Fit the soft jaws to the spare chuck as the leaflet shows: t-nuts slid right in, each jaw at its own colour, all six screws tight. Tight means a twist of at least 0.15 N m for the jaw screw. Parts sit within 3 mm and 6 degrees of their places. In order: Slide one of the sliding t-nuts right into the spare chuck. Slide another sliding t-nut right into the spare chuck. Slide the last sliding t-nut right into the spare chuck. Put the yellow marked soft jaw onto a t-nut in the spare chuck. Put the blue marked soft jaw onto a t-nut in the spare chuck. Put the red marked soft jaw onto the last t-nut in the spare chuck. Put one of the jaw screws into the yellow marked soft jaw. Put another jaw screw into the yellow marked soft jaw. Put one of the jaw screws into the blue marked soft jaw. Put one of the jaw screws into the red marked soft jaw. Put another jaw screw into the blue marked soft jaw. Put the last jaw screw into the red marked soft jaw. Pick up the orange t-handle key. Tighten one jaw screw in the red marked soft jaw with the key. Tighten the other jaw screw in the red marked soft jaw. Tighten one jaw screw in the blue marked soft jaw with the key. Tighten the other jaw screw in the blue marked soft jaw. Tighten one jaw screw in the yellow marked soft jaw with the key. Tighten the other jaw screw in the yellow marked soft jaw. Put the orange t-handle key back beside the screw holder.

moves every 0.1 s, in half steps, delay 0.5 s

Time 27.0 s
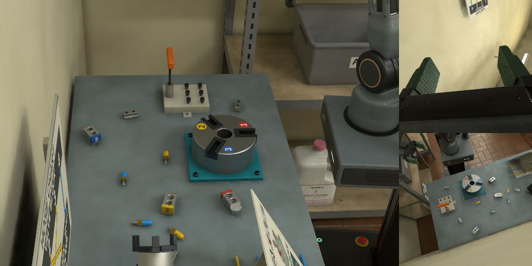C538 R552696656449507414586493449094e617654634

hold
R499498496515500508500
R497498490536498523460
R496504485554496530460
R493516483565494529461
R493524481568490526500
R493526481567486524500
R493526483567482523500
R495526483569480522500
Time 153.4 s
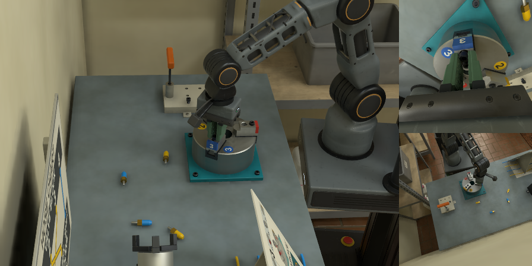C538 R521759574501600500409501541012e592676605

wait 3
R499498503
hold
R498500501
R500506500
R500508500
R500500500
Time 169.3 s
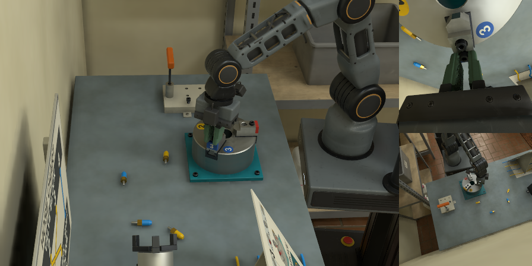C538 R518760569495599486591499459012e593676606

hold
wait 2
R500496500
R500484500
R504474511502488506500
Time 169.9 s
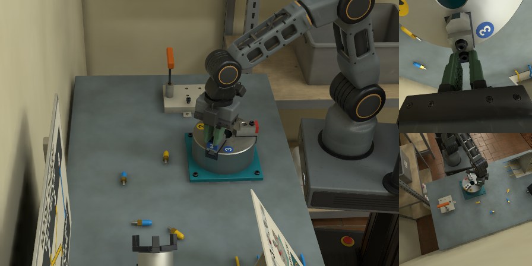C538 R518760569495599487591499459021e593676606

R511468534504466513500
R518474562509450522500
R522486581515442527500
R521496592519438527500
R515500594522436524500
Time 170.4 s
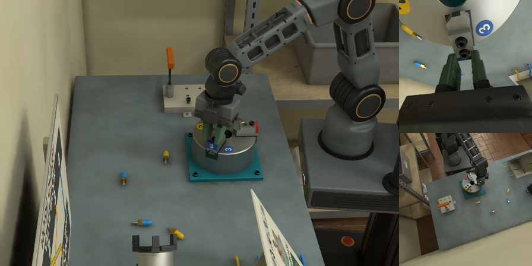C538 R519757570494599487592501462020e595676606

R508500590525436519500
R500500586525436513500
R495500575523444507500
R492500561520454504500
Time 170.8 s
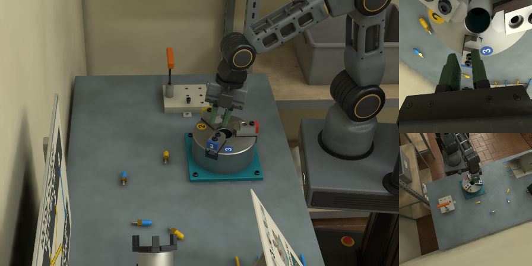C538 R522754583482598490598517496020e604673611

R489502556520456502500
R485506564521448500500
R477516572522440495500
R470528577522436489500
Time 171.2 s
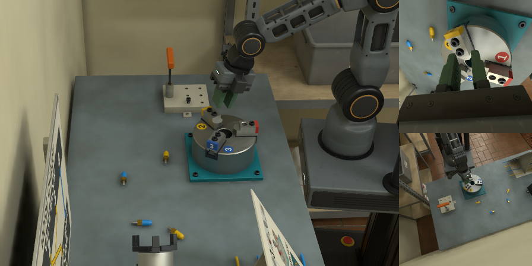C538 R523753603473596496584526548020e615673615

R462540577520434483500
R454554578514434479500
R452564572510436474500
R451566564506442473500
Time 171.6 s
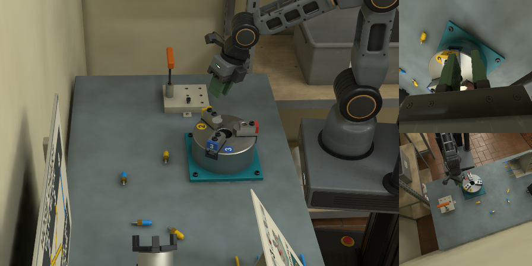C538 R520755616474596499560517579020e611673615

R461560548503452478500
R474554531501466485500
R488538514500480494500
hold
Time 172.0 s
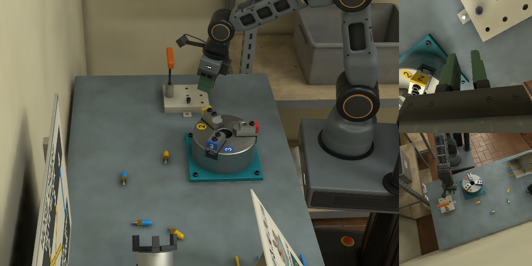C538 R511766632489599500517502598020e591676619

hold
hold
R500500500
R500502500
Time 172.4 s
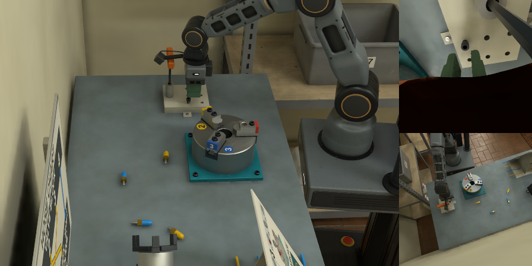C538 R506776640501600499492501600020e578682623

R500510500
R500518500
R500520500
R500514500
R500508500
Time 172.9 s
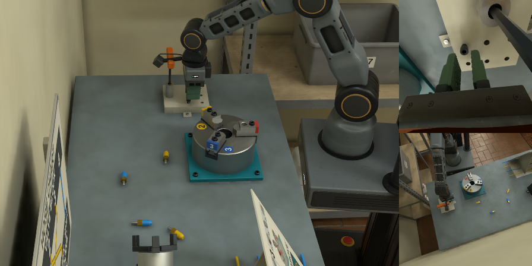C538 R505777640500600499490501600020e576683624

hold
hold
R498498501502500499480
hold
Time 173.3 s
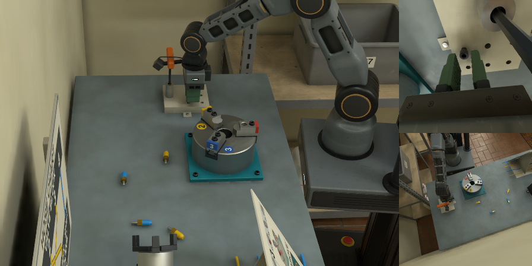C538 R505780640500600499490501600020e575684624

hold
hold
hold
hold
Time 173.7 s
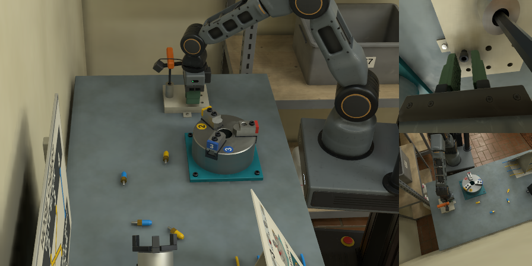C538 R505781640500600499490501600020e575684624

hold
hold
hold
hold
hold
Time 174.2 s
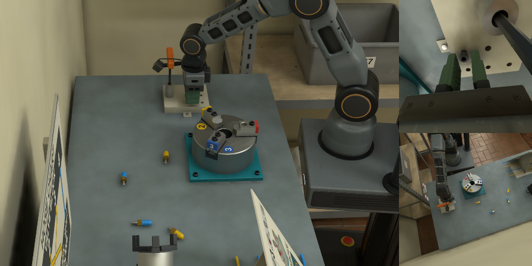C538 R505781640501600500490500600017e574684624

hold
R500492500
R502484499
R502474499
R502468499500496500500
R511456494501478504500
R524450488503460510500
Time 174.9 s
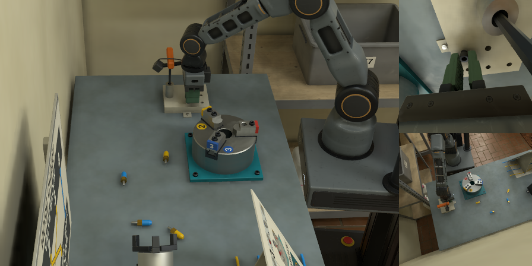C538 R505781640501600500490500600012e574684624

R540456481505444515500
R549470476508436518500
R554478472511432520500
R555480470514430517500
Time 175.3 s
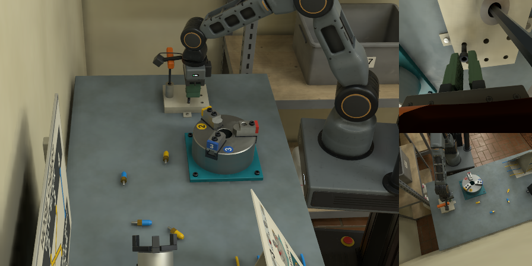C538 R506773639500600500484500599012e579682623

R550480467514430512500
R545480463515428508500
R540480460514428506500
R533482460515432501500
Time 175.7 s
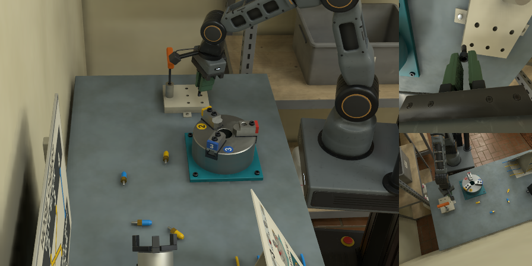C538 R516766635485599502443490582012e596675619

R528484464513440500500
R523486465510448497500
R522486464510446497500
R521484460511440496500
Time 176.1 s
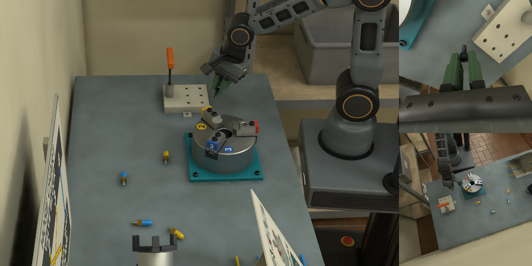C538 R526762627476597503412477541012e611673615

R521482453513434494500
R519482448512432492500
R516482445512430490500
R513482443511428488500
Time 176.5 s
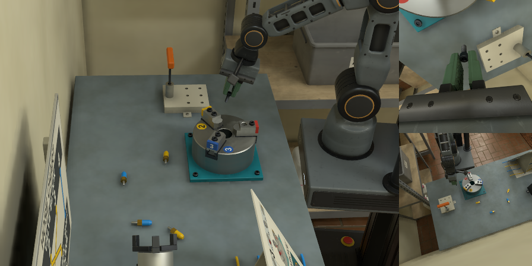C538 R530759620476597502403476505012e618673614

R508480439510428484500
R503482436509430482500
R500484435507432481500
R500490441505436482500
